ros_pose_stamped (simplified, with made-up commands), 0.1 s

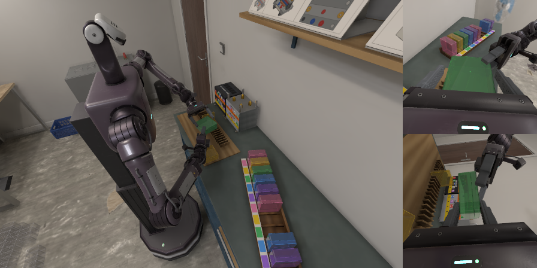R 390 69 200, 42 91 0, 1 -1 100, 41. L 413 130 229, 31 -85 -42, -94 -34 -1, 110. Base. Camera 225 -732 943, 13 72 -68, 96 -27 -10
right_pose: {position: {x: 0.3903, y: 0.0686, z: 0.1999}, orientation: {x: 0.156, y: 0.688, z: 0.692, w: 0.151}}
right_gripper: {position: 0.0414}
left_pose: {position: {x: 0.4126, y: 0.1303, z: 0.2288}, orientation: {x: 0.689, y: -0.484, z: 0.443, w: 0.307}}
left_gripper: {position: 0.1100}
base: {forward: 0.0000, left: 0.0000, turn_left: 0.000}

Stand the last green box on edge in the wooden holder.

right_pose: {position: {x: 0.3916, y: 0.0662, z: 0.2013}, orientation: {x: 0.156, y: 0.688, z: 0.693, w: 0.151}}
right_gripper: {position: 0.0373}
left_pose: {position: {x: 0.4118, y: 0.1311, z: 0.2289}, orientation: {x: 0.690, y: -0.482, z: 0.443, w: 0.309}}
base: {forward: -0.0001, left: 0.0000, turn_left: 0.000}
